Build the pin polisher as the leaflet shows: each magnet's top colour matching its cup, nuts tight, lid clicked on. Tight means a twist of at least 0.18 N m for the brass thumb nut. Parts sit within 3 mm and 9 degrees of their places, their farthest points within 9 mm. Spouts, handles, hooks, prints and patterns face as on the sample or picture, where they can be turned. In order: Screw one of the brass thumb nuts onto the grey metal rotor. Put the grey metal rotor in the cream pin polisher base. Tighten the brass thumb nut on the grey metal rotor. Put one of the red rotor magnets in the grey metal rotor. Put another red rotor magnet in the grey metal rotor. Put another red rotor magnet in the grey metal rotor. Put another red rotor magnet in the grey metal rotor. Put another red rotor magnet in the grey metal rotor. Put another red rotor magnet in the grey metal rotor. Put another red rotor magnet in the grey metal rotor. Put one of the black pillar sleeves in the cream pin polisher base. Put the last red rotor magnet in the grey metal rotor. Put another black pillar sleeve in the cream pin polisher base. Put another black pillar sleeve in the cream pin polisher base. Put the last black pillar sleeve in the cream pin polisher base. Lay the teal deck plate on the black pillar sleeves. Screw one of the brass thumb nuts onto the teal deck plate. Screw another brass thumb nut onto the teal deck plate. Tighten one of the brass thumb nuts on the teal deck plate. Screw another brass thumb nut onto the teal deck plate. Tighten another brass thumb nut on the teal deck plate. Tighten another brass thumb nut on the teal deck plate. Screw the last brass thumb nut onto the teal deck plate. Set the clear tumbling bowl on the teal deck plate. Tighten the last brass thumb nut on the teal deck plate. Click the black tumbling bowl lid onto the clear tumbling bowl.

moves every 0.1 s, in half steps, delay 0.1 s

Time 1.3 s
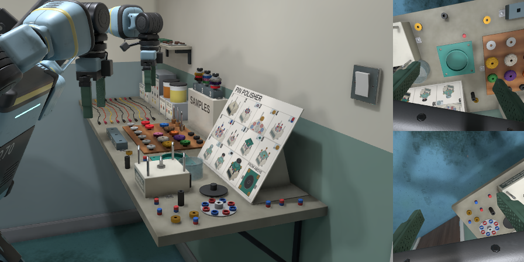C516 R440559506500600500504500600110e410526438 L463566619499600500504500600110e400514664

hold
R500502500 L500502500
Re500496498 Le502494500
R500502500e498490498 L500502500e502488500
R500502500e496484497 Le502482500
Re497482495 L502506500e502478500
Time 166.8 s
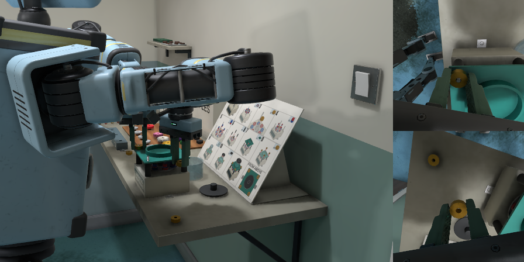C516 R491599525500600500423500563024e527531458 L457605571499600499599501510023e409523625

L500500500500520500500
hold
hold
hold
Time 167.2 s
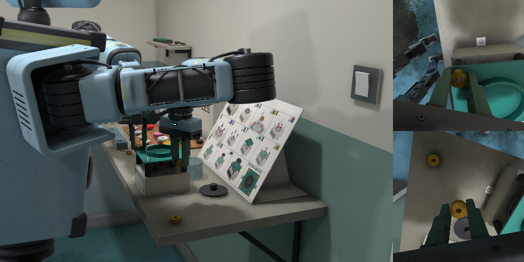C516 R491599525500600500423500563024e527531458 L457605571499600499600501502023e409523625

hold
R501496518500486500500 L500500500500504500512
R502490539500470500500
R505482566500450500500 L500498500
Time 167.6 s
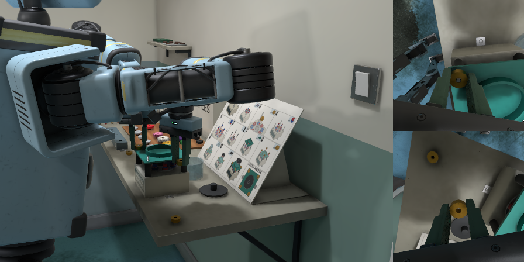C516 R492599528500600500418500557024e527531460 L457605570499600499600501501030e409523625

R506478586500432500500 L500496500
R507476594500426500500 L500480500
R505476590500430500500 L500462500500498500500
R505480568502444498500 L500444502500482500500
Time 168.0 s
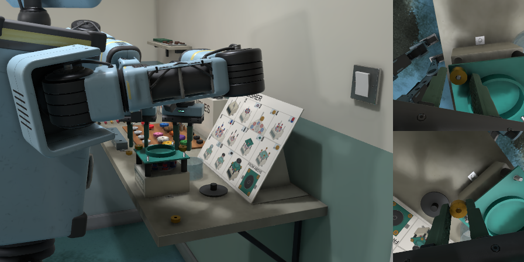C516 R493594546500600499401500512024e524530474 L457601571499600499600501500035e408522625

R503488545502462498500 L497438508500464500500e478462500
R502494523502482500500 L491454527500442500500e464468508
L485480552500426500507e451486516
R500500500500500500500 L481508580498420500500e435506526
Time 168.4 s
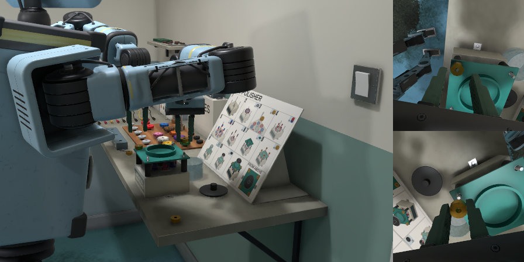C516 R493591555500600500401500488024e521530483 L456591575500600500594501533036e403515625

L476522597500422500500
L470536605500422500500
L473538603500420500500
L475540601500418500500e439526516
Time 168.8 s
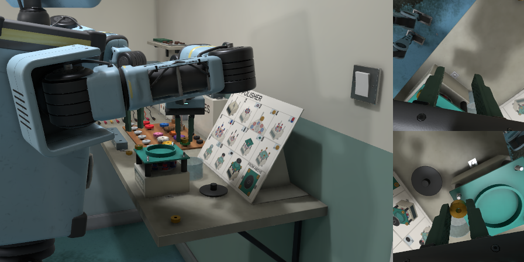C516 R493591555500600500401500488024e521530483 L451596596500600499559501581042e388519631

L473542601500418500500e443522511
L473540601500418500500
L473540601500418500500
R500502500 L473540601502418500500
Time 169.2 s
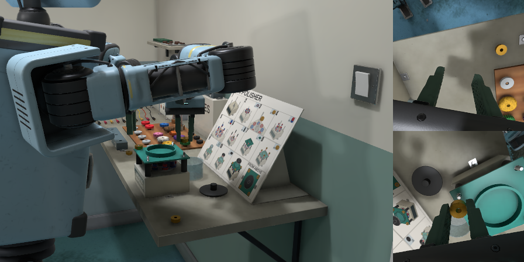C516 R493591555500600500401500488024e521530482 L445605618500600499500501600042e374524634

L474542595502420500500
L479552580500432500500e479536505
L484562558500452500500
L493558531500474500500
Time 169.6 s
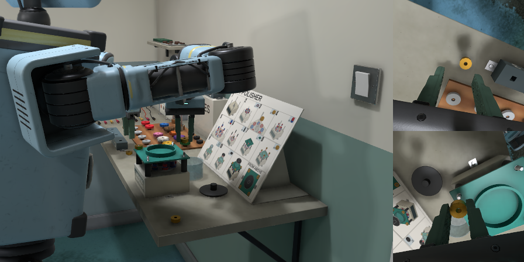C516 R493592555500600500401500488024e521530483 L440616637500600499447500585042e368531635

L500540512
L502524500
L500508498
hold
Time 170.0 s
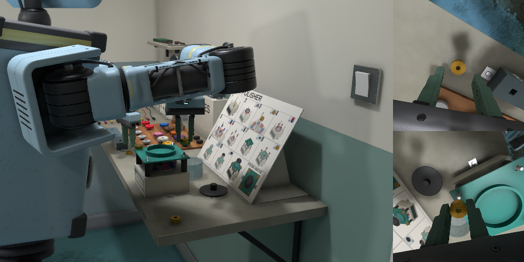C516 R493591555500600500401500488024e521530483 L439624639500600500441500581042e369536636

hold
R500506500500494500500 L498518498
R500514500500488500500 L499536496
R500520500500482500500 L498540498
R498524500500480500500 L500530500
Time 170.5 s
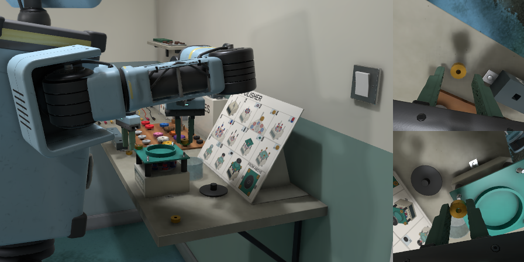C516 R493593555500600500401500484024e521531483 L439628639500600500442500581042e370537636

R498524500500486500500 L500518500502500500500
R500520500 L500506500502500500476
R500516500500498500500e497500504
R500516500
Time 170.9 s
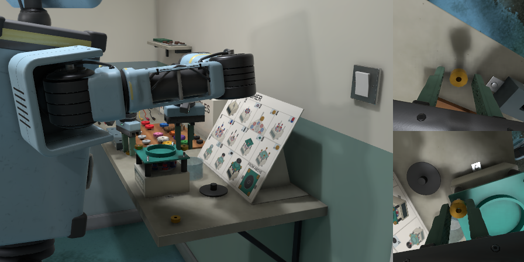C516 R493598555500600500403500474024e521534483 L439632639500600500442500581042e371539636

R500516502
R500518500
R500510500
hold
